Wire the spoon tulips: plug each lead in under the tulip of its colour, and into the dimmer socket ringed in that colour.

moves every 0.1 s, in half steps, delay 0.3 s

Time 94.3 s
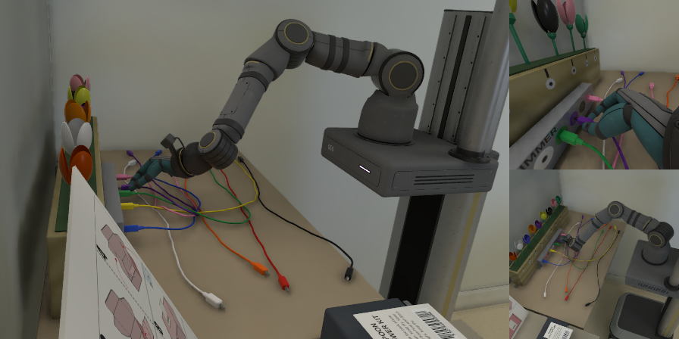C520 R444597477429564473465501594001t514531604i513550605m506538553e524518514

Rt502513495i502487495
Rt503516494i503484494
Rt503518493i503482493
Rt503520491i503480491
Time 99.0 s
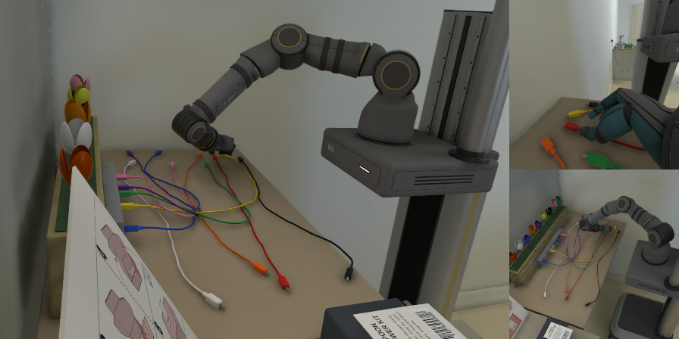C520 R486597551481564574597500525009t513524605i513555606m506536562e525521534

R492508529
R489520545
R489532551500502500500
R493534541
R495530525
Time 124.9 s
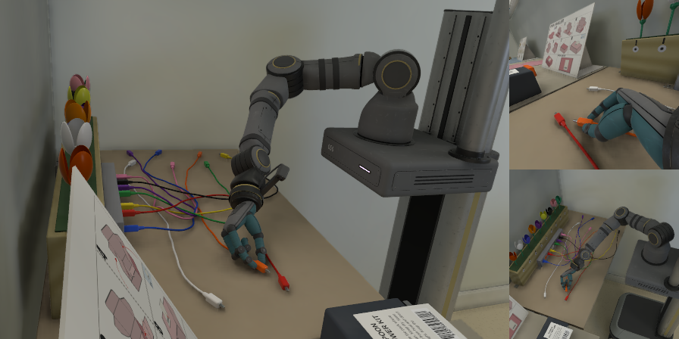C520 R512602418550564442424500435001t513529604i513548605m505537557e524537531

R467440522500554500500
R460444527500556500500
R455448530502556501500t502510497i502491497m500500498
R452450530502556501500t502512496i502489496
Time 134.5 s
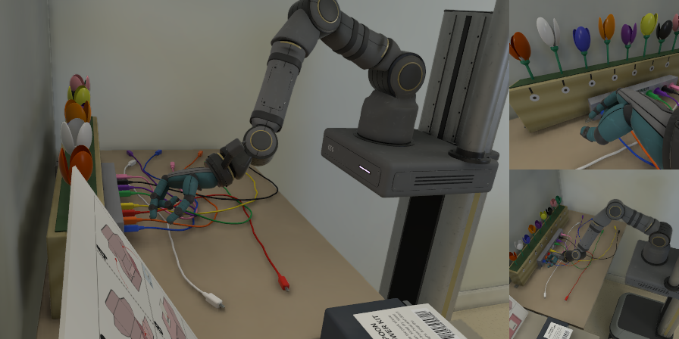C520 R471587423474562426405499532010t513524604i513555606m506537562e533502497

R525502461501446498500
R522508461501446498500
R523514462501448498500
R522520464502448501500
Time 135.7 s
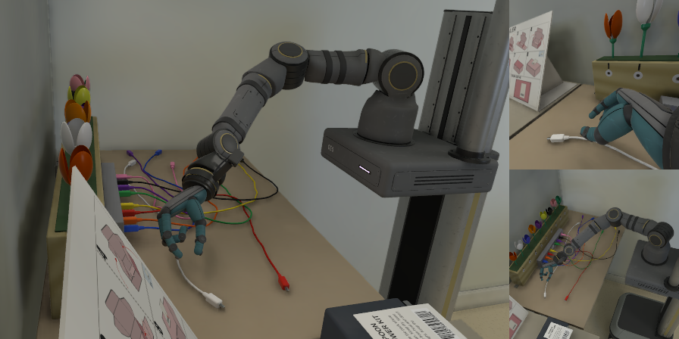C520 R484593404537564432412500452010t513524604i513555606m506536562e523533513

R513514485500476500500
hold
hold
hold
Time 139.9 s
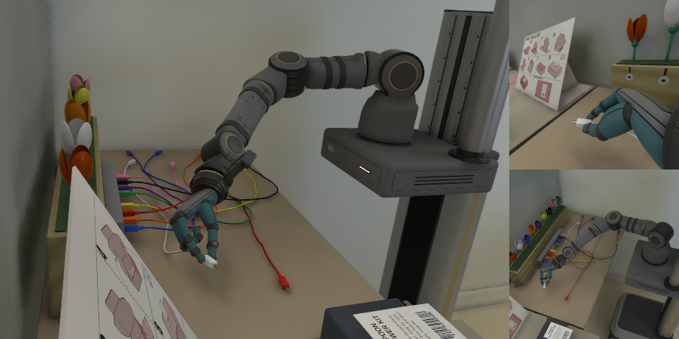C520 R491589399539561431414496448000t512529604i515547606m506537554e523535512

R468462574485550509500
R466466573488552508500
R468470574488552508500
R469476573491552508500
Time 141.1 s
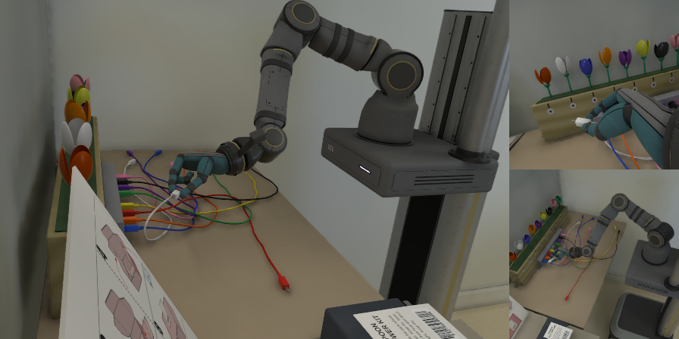C520 R475578431470547417405482524001t513529604i516547606m506538553e526508518

R467524571501550496500t505519492
R467524569502550494500
R467524569502550491500e493526499
R465524567502550488500
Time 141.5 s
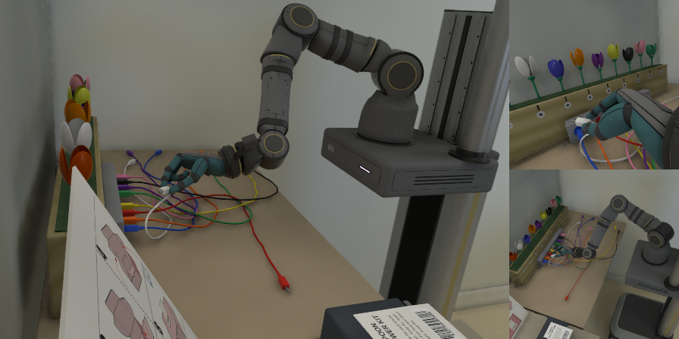C520 R469582442450547427414482548001t514529604i516547606m506538553e525510517

R465526567500550487500
R462526562500550487500
R460530555499550486500
R459534541498550483500
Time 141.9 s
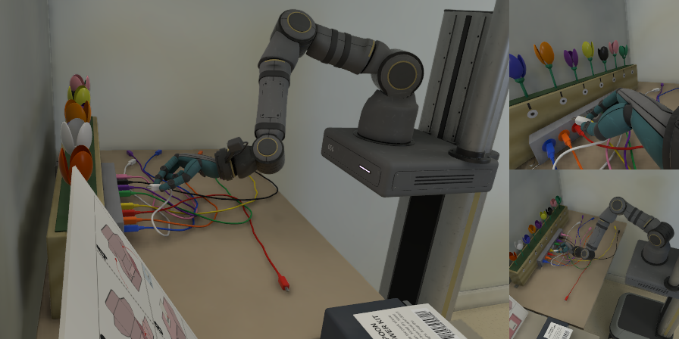C520 R464585452435550443428485568001t516529604i516547606m506538553e525513517

R457538530497550482500
R460540517495546481500
R465538505495538481500
R473530501492528481500
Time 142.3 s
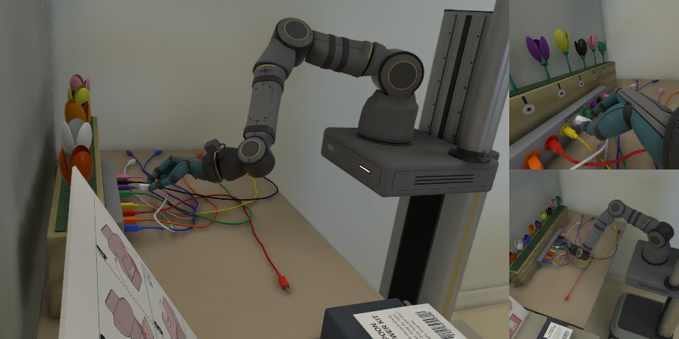C520 R458590461426555460447490584001t517529604i516547606m506538553e524517516

R481520498492518481500t500518493
R491510498493510486500
R496504499
hold
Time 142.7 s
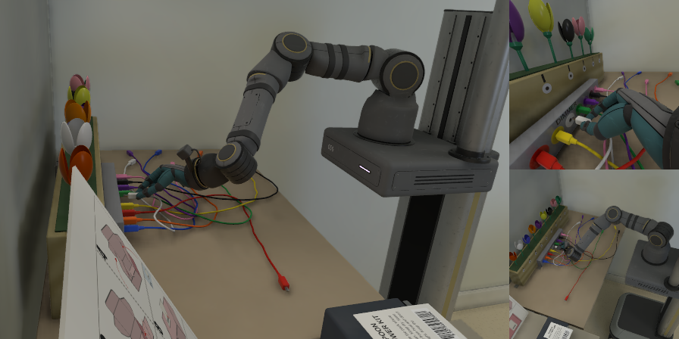C520 R452596462426562474464497593000t517529604i516547606m506538553e523525510

hold
hold
R497500503503498497500
R493500505502494494500
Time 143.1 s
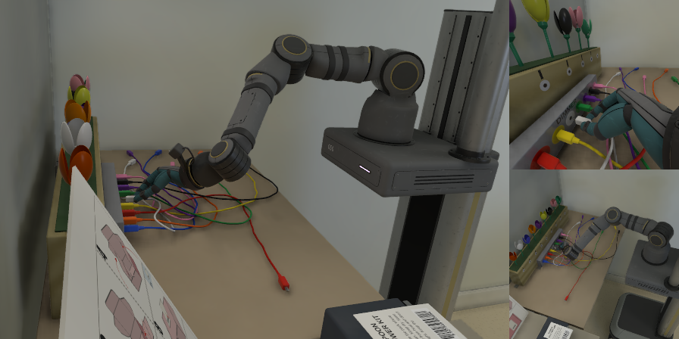C520 R452597462428564474467501594001t517529604i516547606m506538553e523526509

R493500505504494493500
R493500505502494494500
R492500501501496496500
R488500498
R485500496
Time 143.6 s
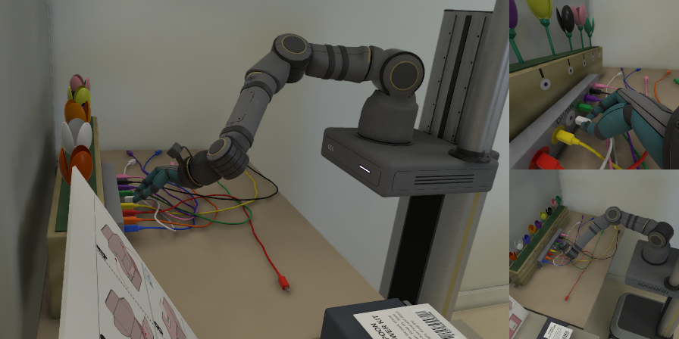C520 R451597463430566474465500594001t517529604i516547606m506538553e523526510

R485498496
hold
R491500498
hold
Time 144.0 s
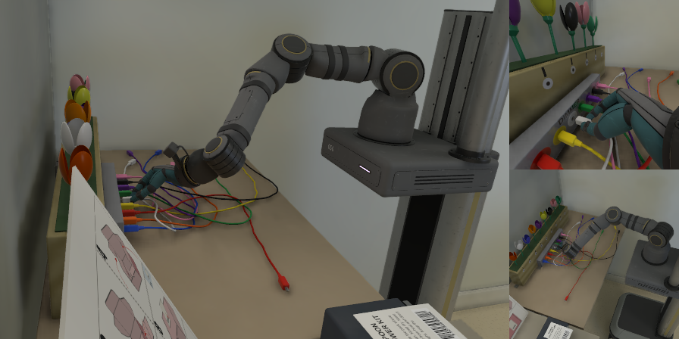C520 R450597462432568473464501593001t516529604i516547606m506538553e523526510

hold
R496500499
hold
hold
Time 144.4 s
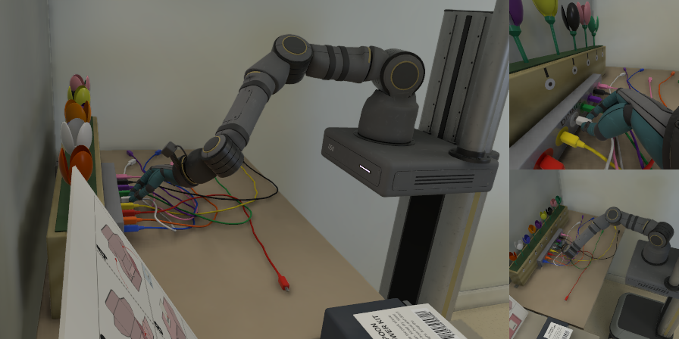C520 R449597462432568473464501593000t516529604i515548606m506538553e523526509

R494500498
R490502497
R487502494
R487502494
R485500493
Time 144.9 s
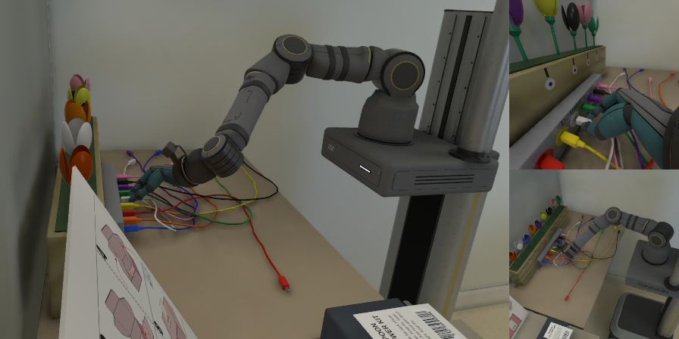C520 R449597462432568473464501593000t515529604i515548606m506538553e523526509

R487500494
hold
hold
hold
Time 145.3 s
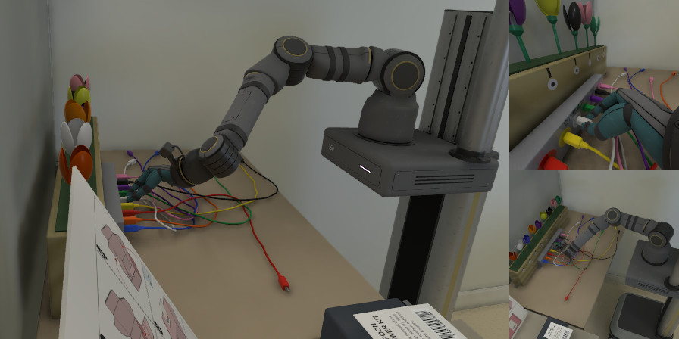C520 R448597461431568473464501593000t515530604i515548606m506538553e524527508

hold
R494502498t501509497i501489496
R498502499t501500500i500499500
R500502500t500499500i500501500
R503500500t500498500i500501500
R507486504503498500500t500498500i500502500
R515468507507494498500t500497500i500502500
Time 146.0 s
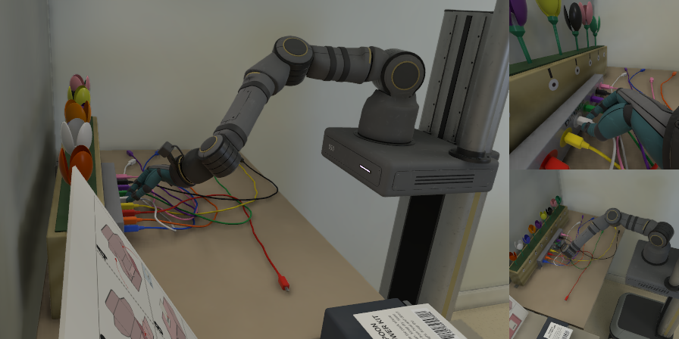C520 R448597461431568473464501593002t515529604i515549606m506538553e524527508

R516452518517486496500t499495500i499506499m500499504e499454533
R513444531528476492500t499497500i498505499m500499506e500444544
R500452557541466487500i498503499m500499507
R485466581551458485500t499500500m500500505
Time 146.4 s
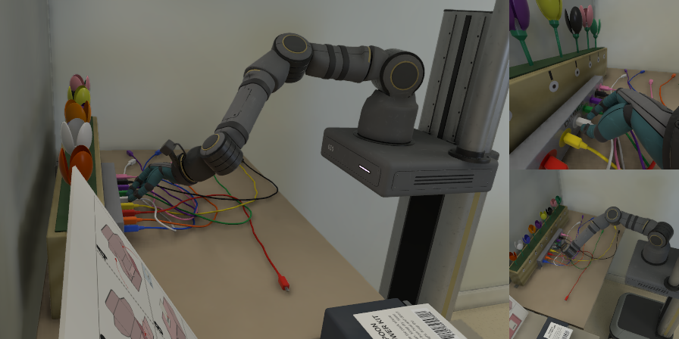C520 R449595461432568473462499593006t515526604i515552606m506538553e523525509

R474478601556454482500m500500502
R466486611559452481500t499500500m500500502
R463490615561450480500
R462494616561450480500m500500502e518456556
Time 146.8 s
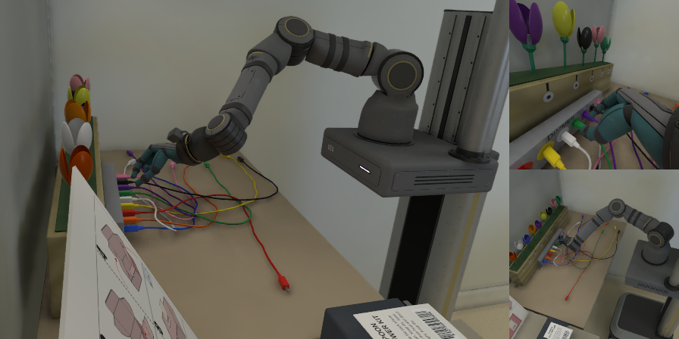C520 R449589470441577477447484583010t514524604i513555605m506536560e524517516

R462494616561450480500e518462551
R462494616559450481500e519466546
R462494616561450483500e518470538
R463494615561450483500e517472532
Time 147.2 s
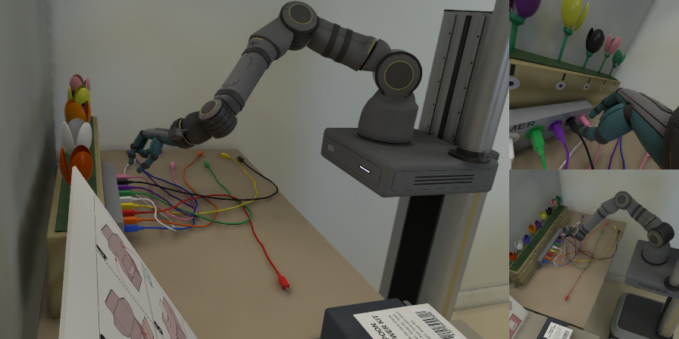C520 R444588487454588489426468559010t513524604i513555605m506536562e526508525

R463496615561452483500e516478528
R463498615559452481500
R463504615559452481500
R464510613559450481500
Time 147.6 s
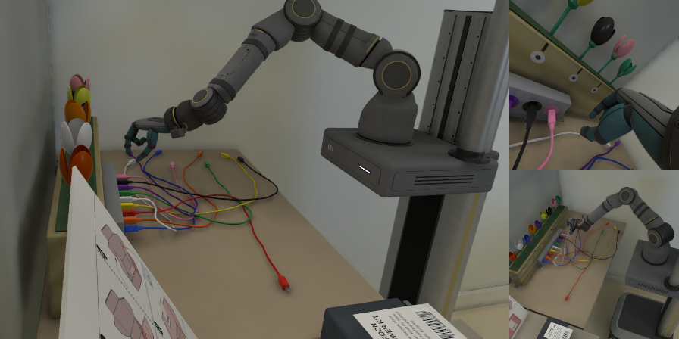C520 R439587504463593507411462527010t513524604i513555605m506536562e529504531

R464518613559450481500
R466524611561450483500
R466528611561450483500
R468530608559452481500
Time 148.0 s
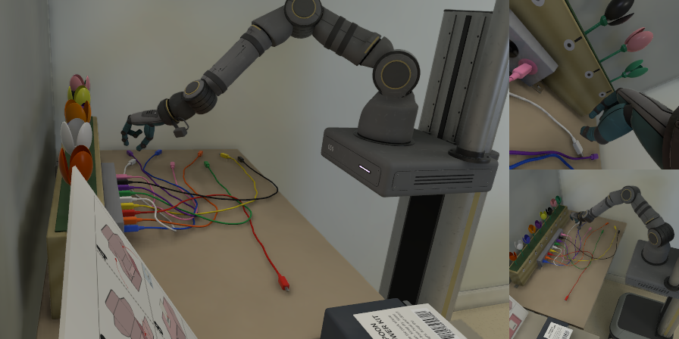C520 R433588522467591527405468492010t513524604i513555605m506536562e530502534

R471526598555456483500
R476524583547462484500
R482518563534472489500
R487512544524480493500
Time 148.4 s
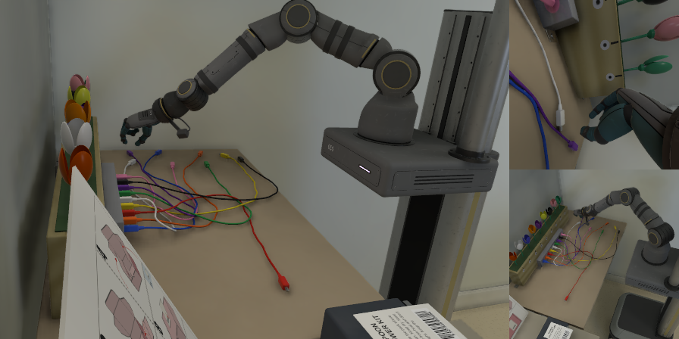C520 R428592539466583545409485461010t513524604i513555605m506536562e529506535

R493506525514488496500
hold
hold
R499500502
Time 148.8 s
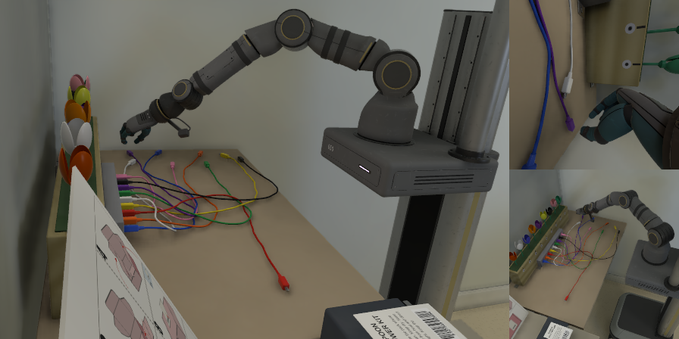C520 R425594549463575555416499446010t513524604i513555605m506536562e527511536

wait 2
R500510503
R499522504
R498538506
R498548506499500502500
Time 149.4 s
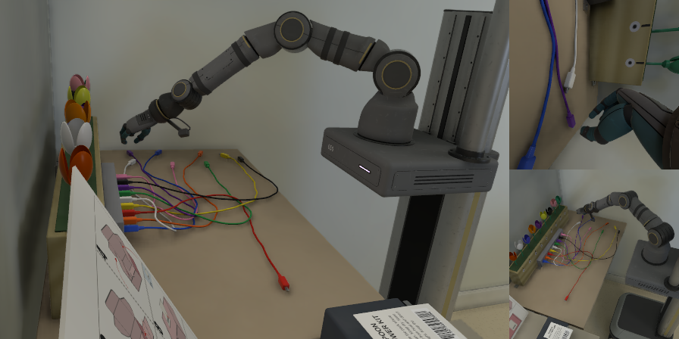C520 R425595550463574556417501444010t513524604i513555605m506536562e527512536

R499544504
R500534503
hold
hold
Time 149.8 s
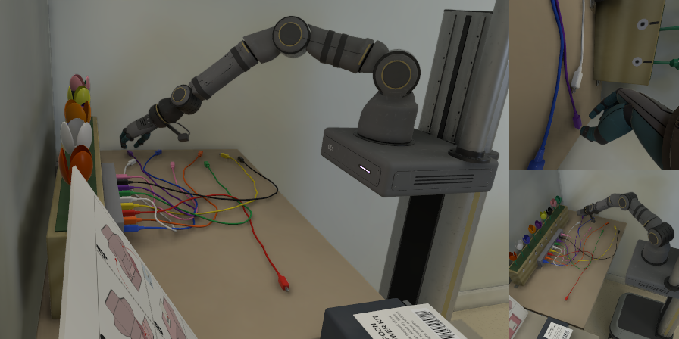C520 R425599551463574556417500444010t513524604i513555605m506536562e526516537

hold
hold
hold
R500500500t500504500i500496500
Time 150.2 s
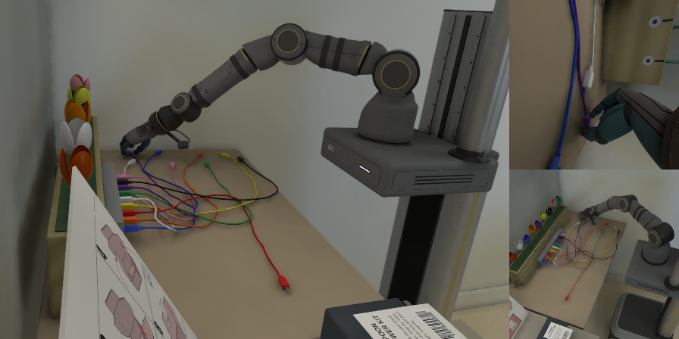C520 R425603551463574555417500444010t513524604i513555605m506536562e526520538

hold
R500502500t500504500
Rt500504500i500496500
Rt500504500i500496500
Rt500504500
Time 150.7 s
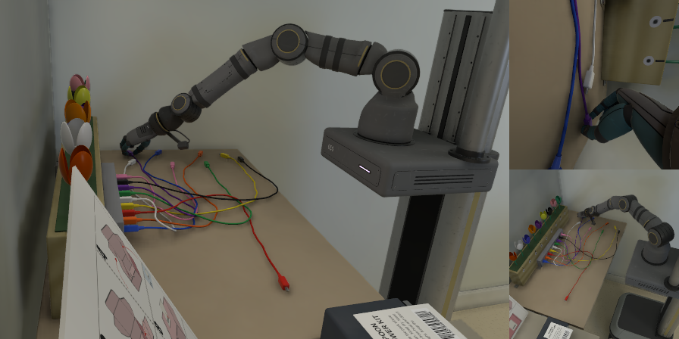C520 R425603551463574555417500444005t513526604i513552605m506536562e526520538

Rt501500500i500498500
Rt501507498i501493498
Rt502514495i503486495m500500498
Rt502519493i503481492m500500497
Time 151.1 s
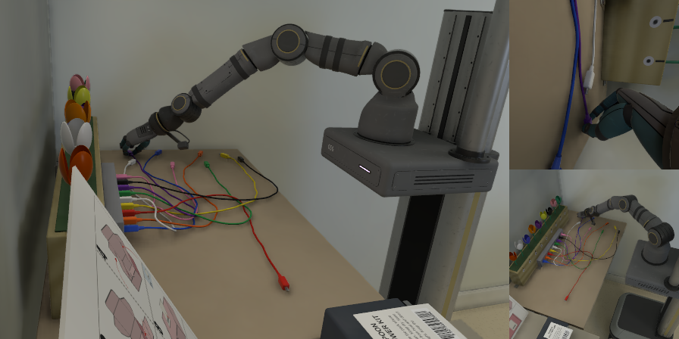C520 R425603551462574555417499444002t512529605i513551606m506536562e526520538

Rt502517493
Rt502517493i504481492m500500497
Rm500500497
hold
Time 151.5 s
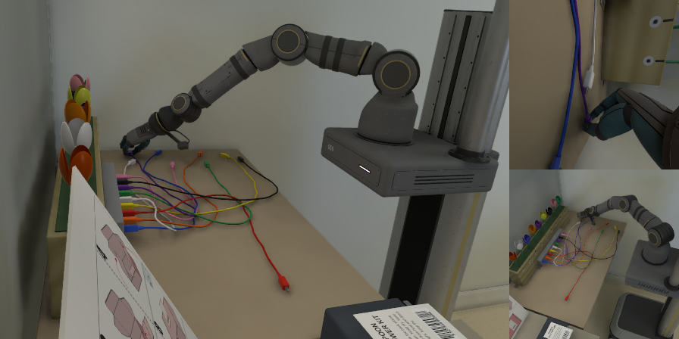C520 R425603551462574555417499444000t513531604i513549605m506536560e526520538

Rm500500497
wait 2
R500500500m500500498
R501492498
R502478494501498498500
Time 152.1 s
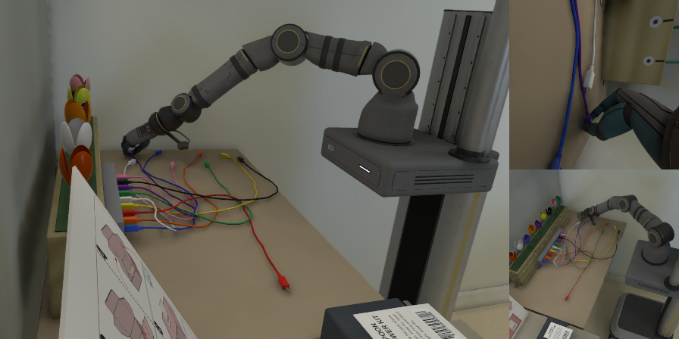C520 R425603551462574555417499444000t513531604i513549605m506537555e526520538

R504454483503492500500t502514495i503483493m500501498
R509428466507480498500t501509497i502489496
R517412441510468498500t501507498i502491497
R528408412514456496500
R537414383514448496500t501509497
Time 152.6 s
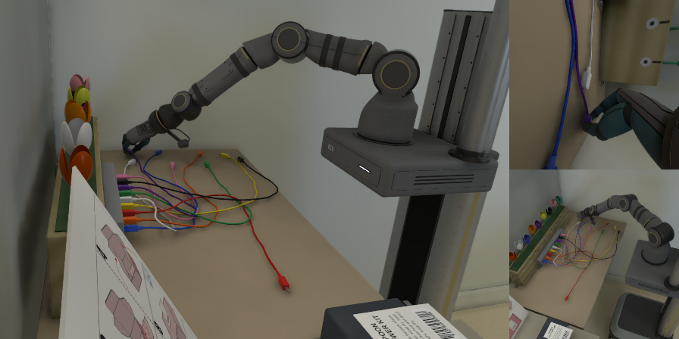C520 R425601551462574555418500443000t513531604i513549605m506537554e526518538

R542422364515444494500t501511497i501488496
R545432353515442494500t502513496i502486495
R546442349515442494500t502515495i502485494
R546450346515442494500t502517494i503483493
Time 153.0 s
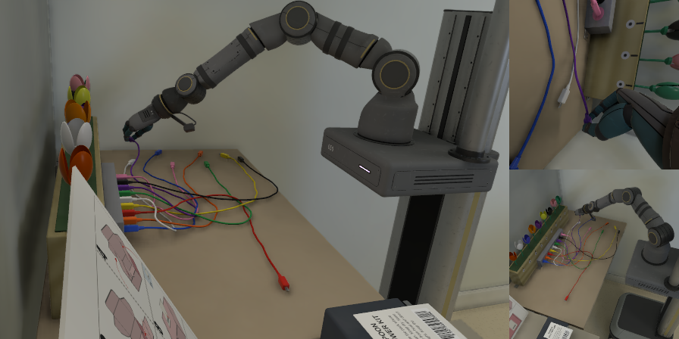C520 R428588540453572551430505429001t512530604i514549605m506538552e530505539

R546460343515442494500t503518493i503482492
R547470342515442494500t502516494i503483493
R547478342515442494500t502511496i502489496
R545484341515444494500t501508497i501492497e500486446
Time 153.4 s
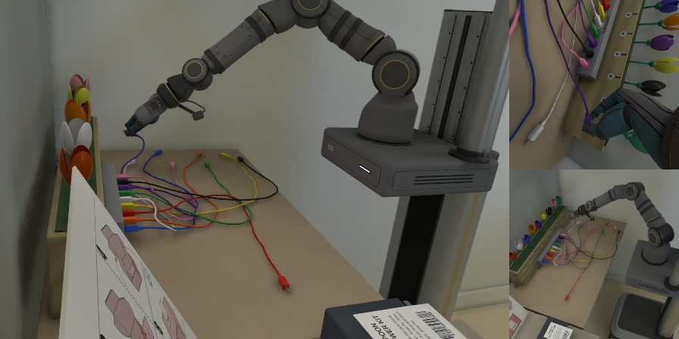C520 R434579517441569541454513412000t512530604i514549605m506538552e534495536

R545488341515444494500
R541496340517442496500
R534502342517440496500
R519516360515442494500
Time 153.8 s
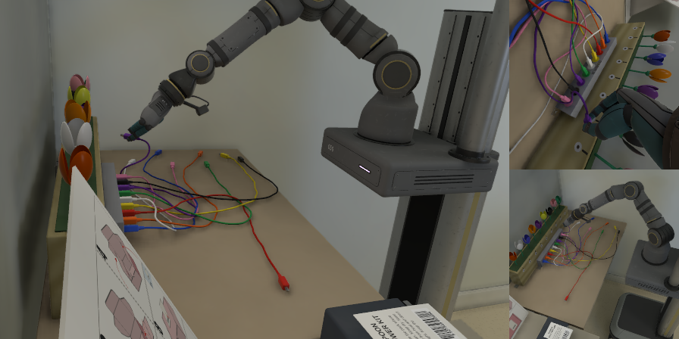C520 R440575493433569528482521404001t512530604i514549605m506538552e535491530

R500530389514448496500
R487536425511458496500t502509497i502491497
R480532458507472498500t502511496i502489496
R485522480504484498500t502513496i502487495
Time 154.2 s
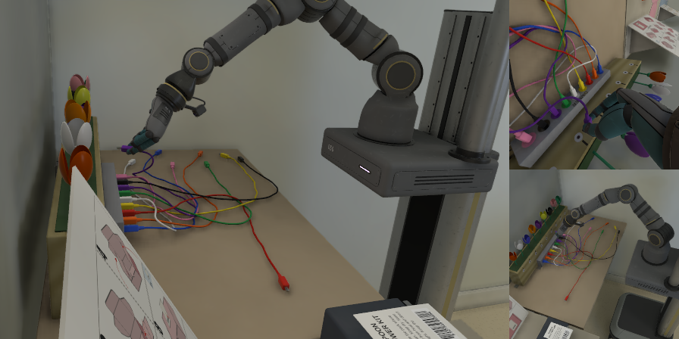C520 R446575469428569513512530405001t512530604i513549605m506538552e533493520

R489512494t502515495i502485494
Rt501509498i501491497
Rt501508498
hold
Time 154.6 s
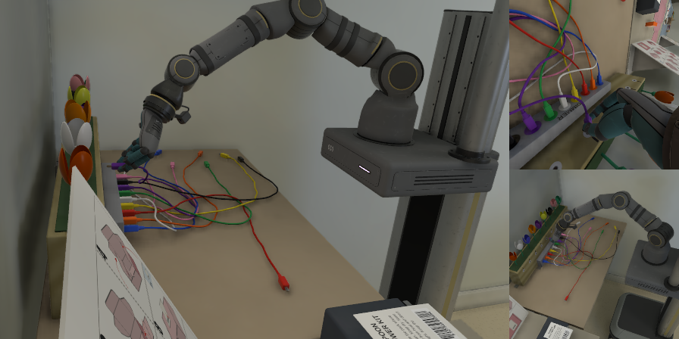C520 R444580459428570503529534411001t513530604i513549605m506538552e528502516

hold
R497500500500496497500t502510497
R494500501501494496500t502511496i502490496
R493502499502492494500i502489496
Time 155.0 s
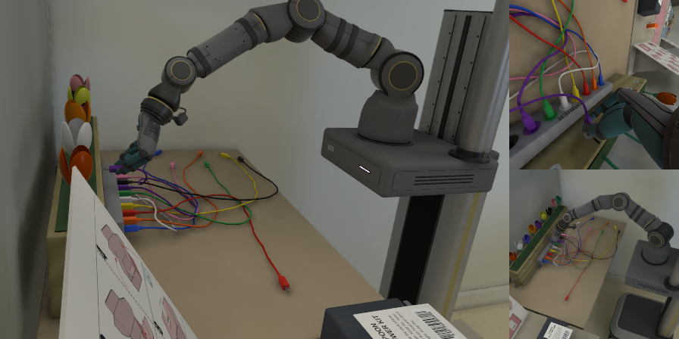C520 R443580459428570502530534411001t513530605i513549605m506538552e528504516

R494502501502494494500t501511496
R491502498
R488500498
R485500496
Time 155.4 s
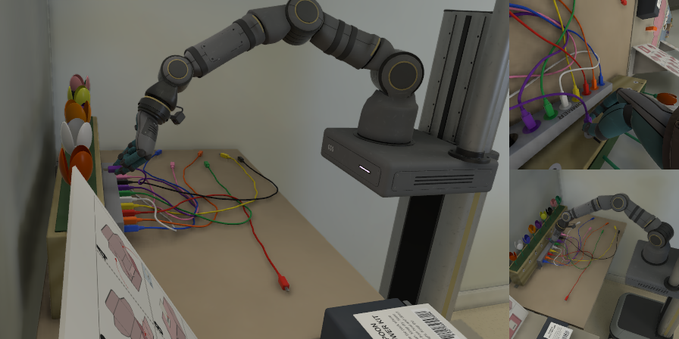C520 R442581459430571501534534412001t513530604i514549605m506538552e527505516

R487500497
R490498497
Rt501513495i502487495
Rt501515495i502484494
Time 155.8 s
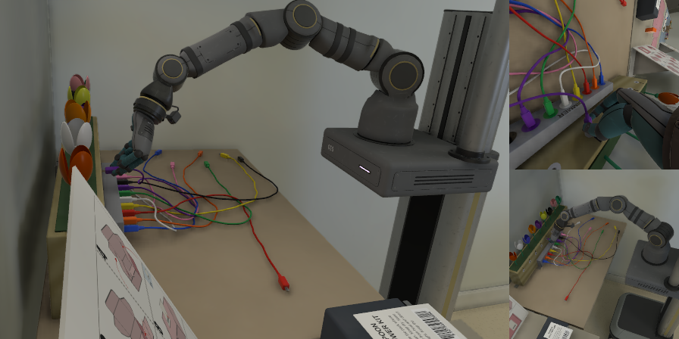C520 R441581458431572501535534413001t513530604i514549605m506538552e526508514

Rt501517493i503482492
Rt501519492i504480491
Rt501522491i504478490
R497500500t502523490i504477489
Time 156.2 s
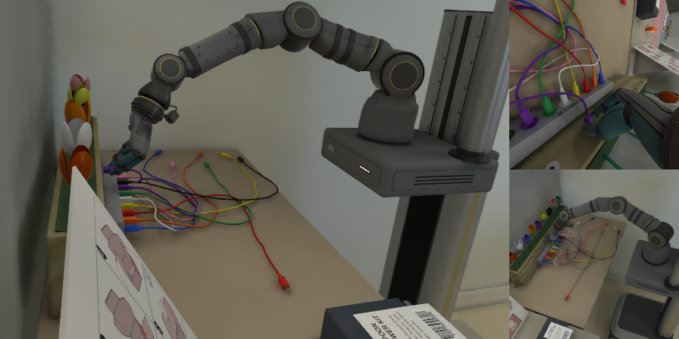C520 R440581458431572500535534413000t514530604i513549605m506538552e526509514

Rt502522491i504478490
R494498501t502521491i504479490
R490498502t501520492i504480491
R487498503t501519492
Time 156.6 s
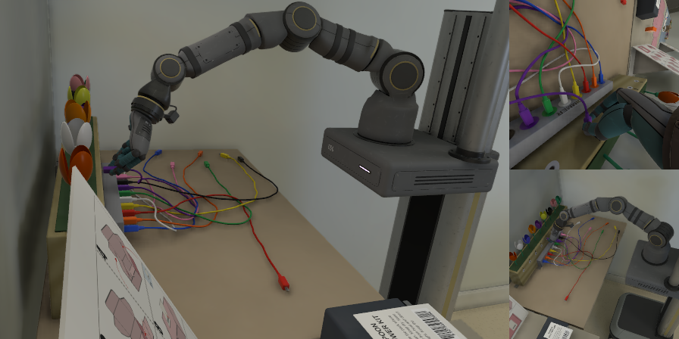C520 R440581458431572500535534413000t514531604i513549605m506538552e526509513

R485498503500500500500i504481491
R483498502t501518493
R483498502i504481492
hold
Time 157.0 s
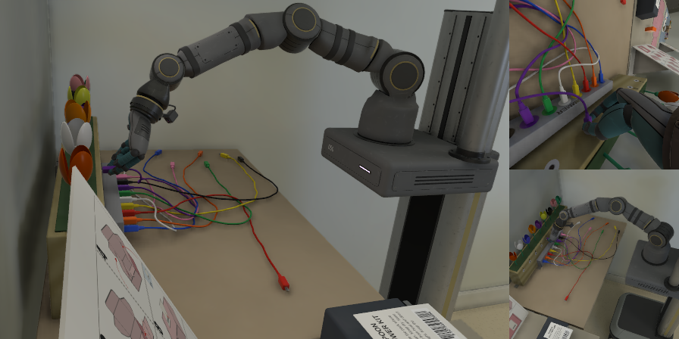C520 R439581458431572500535534413000t514531604i513549605m506538552e526509513

hold
hold
Rt499517493
hold
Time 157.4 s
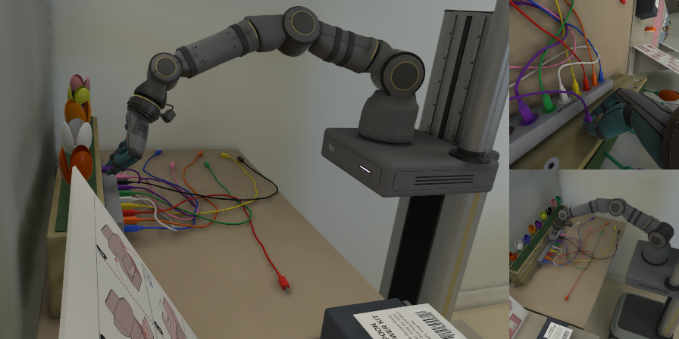C520 R439581458431573500536534413000t514531604i513549605m506538552e525511512

hold
R492500504t499509497i502489496
R496500505t500501500i500499500
R498500506t500499500i500501500
R501496506t500498500i500501500
R506484502500502500500t500498500i500501500
R514470499499506502500t500497500i500501500
R521456499497516503500t500496500i499503499
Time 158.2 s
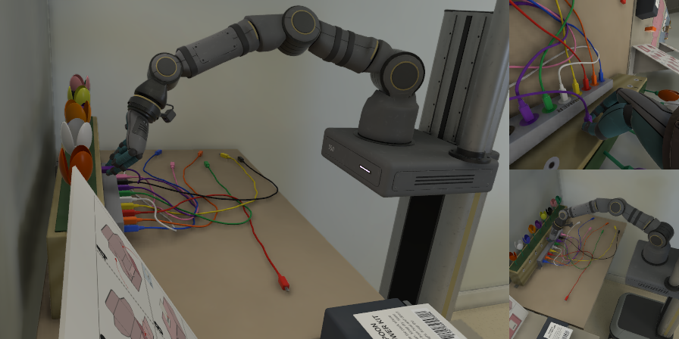C520 R439580458431572500535534413001t514531604i513551606m506538552e525511513

R525450505497526503500
R521458525500536500500t500497500i500502499m500499502
R513470544504542495500t499497500m500499505
R504482565506546492500m499500506
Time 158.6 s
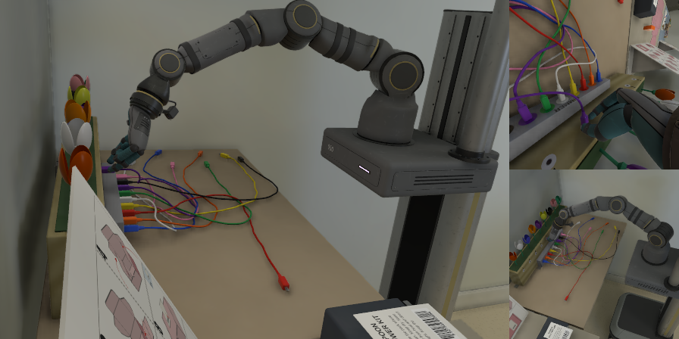C520 R440577458431572502533534412005t514528604i513554606m506538552e527506514

R499490577508548491500m499501506
R498496584508548491500m500500504
R497498586506550489500m500499503
R496498587505550491500m500499503
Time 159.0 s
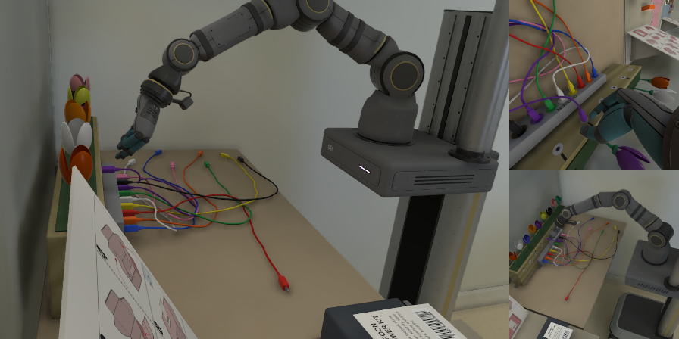C520 R442572463433572516516535407009t514524604i513556605m506537556e531497512

R495498589502550491500m500500502
R495502589502550491500
R495502589499550492500
R495506589499550492500
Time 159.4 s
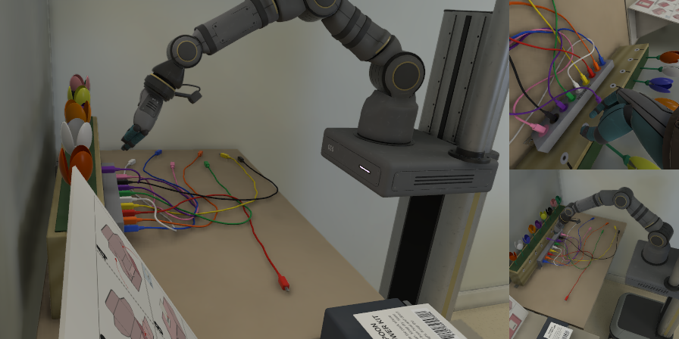C520 R442572476443575534494537407010t513524604i513556605m505536561e534492510

R495506589498548493500
R495508589498548496500e500502490
R495510589497550497500
R495510589497550500500
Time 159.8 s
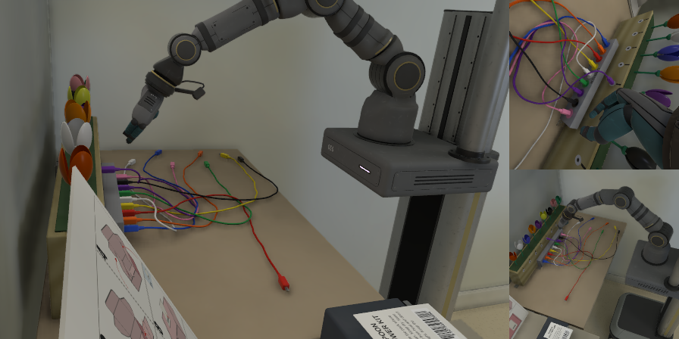C520 R442572490457577547472538412010t513524604i513556605m505536562e535491509

R495510591496550502500
R495510591496550505500
R495510591496550505500
R496510590496552507500
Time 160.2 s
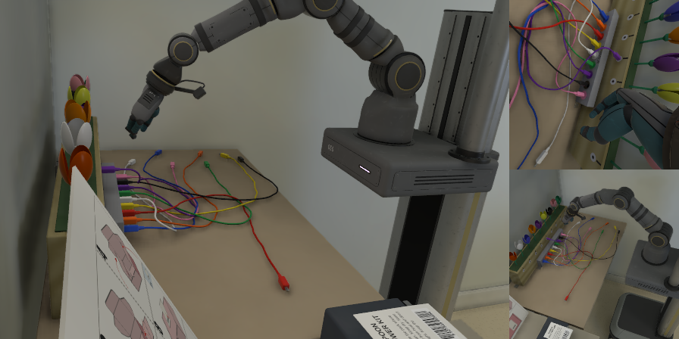C520 R442574503472579555451538421010t513524604i513556605m505536562e535492508

R496508590496550507500
R496510590497550510500
R496508590497550513500
R495510591499550514500
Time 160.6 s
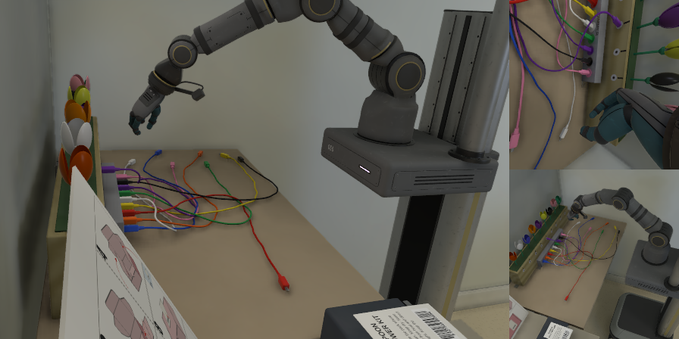C520 R442575517485579559432535436010t513524604i513556605m505536562e535493508

R496510590500552516500
R495514589502552517500
R496520584503550518500
R496530577505550519500
